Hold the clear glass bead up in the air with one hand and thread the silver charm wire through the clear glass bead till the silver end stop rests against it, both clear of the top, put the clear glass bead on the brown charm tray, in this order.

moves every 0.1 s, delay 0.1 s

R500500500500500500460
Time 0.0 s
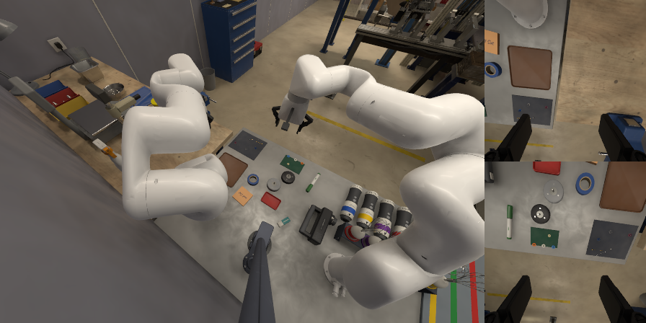C559 R553636376500600500411500546089e589569275 L453638381500600500411500546089e477575277

R494504500501503501460
R485510500503509502460
R472519500505517504460
R462526502507524506460
R457532505508530508460
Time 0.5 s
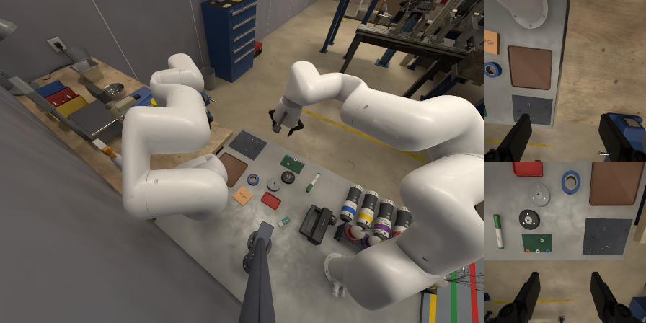C559 R546641376497600505420494559066e588569275 L453638381500600500411500546089e477575277

R456535506508532510465
R459534509508533511500
R462532510508533513500
R465532511507533514500
R469532512507533516500
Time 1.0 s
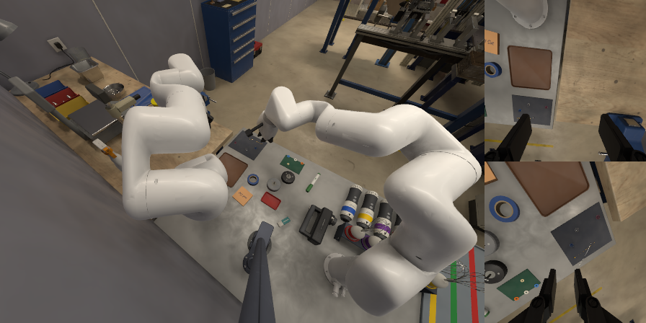C559 R525657380487597521465475590026e583571276 L453638381500600500411500546089e477575277

R474530514506533517500
R476529514505532518500
R481527514504531519500
R484526513504530520500
R488525512503530521500
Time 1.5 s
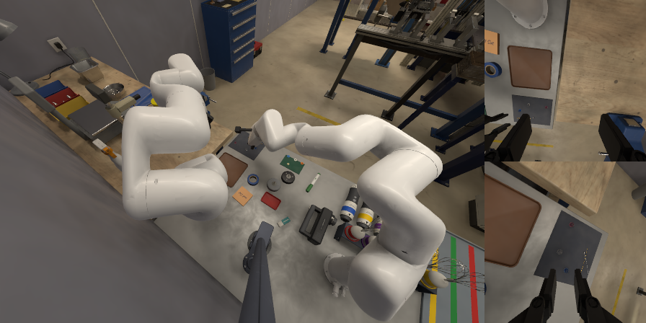C559 R513672387476589539525467591026e575577281 L453638381500600500411500546089e477575277

R489524512502529522500
R492523512501528523500
R495523510501528524500
R497519507501524522500
R500516506500520519500
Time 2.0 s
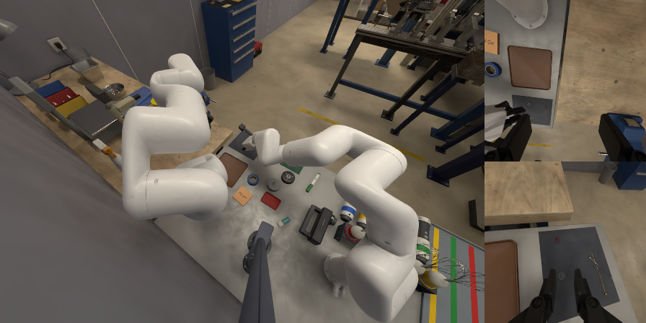C559 R508683392467577554574486565026e569585287 L453638381500600500411500546089e477575277

R500513505500514514500
R499513503500508509500
R498510501
R501508502
hold
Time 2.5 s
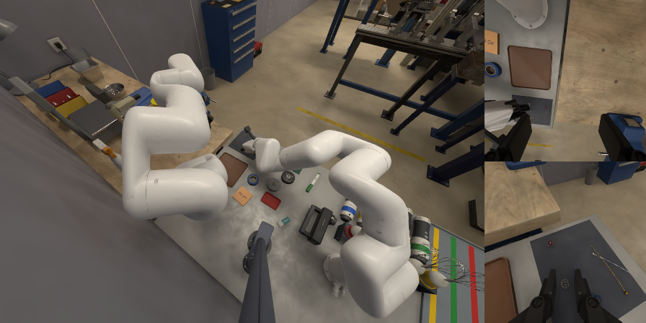C559 R509689394464571560586500551026e570591294 L453638381500600500411500546089e477575277

R500501500
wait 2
R500500500
R500501500
R500506500
R500510500
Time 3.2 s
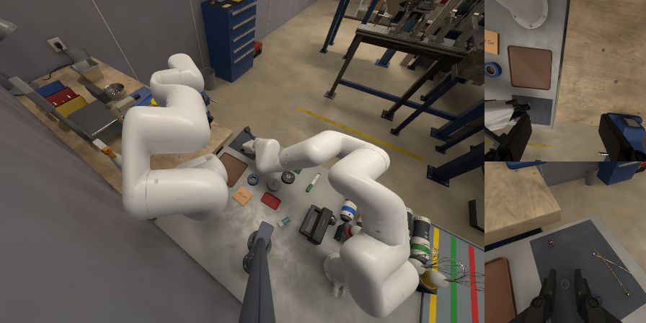C559 R508690394464571560586500552026e570592294 L453638381500600500411500546089e477575277

R500512500
R500509501
R500506501
R500505500
hold
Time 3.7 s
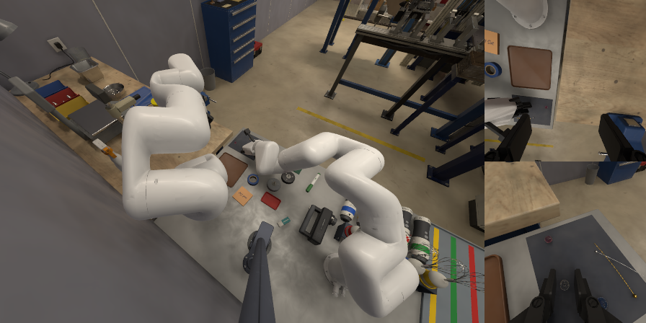C559 R509694394464571560586500552026e570595296 L453638381500600500411500546089e477575277

hold
R500499500500501500474
hold
hold
hold
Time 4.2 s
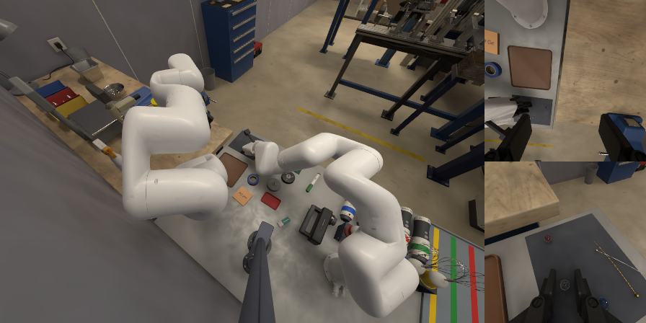C559 R508695394464571561586500551026e569595296 L453638381500600500411500546089e477575277

hold
hold
hold
hold
hold
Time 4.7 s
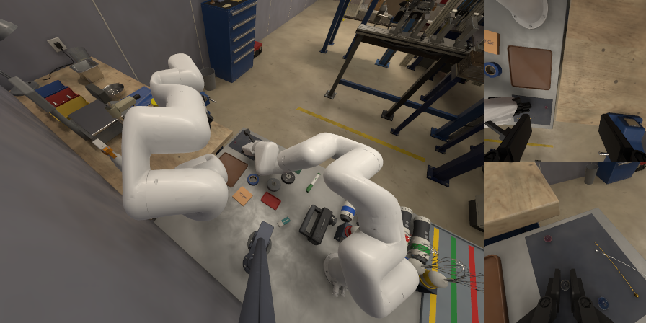C559 R508695394464571561586500551013e569595296 L453638381500600500411500546089e477575277

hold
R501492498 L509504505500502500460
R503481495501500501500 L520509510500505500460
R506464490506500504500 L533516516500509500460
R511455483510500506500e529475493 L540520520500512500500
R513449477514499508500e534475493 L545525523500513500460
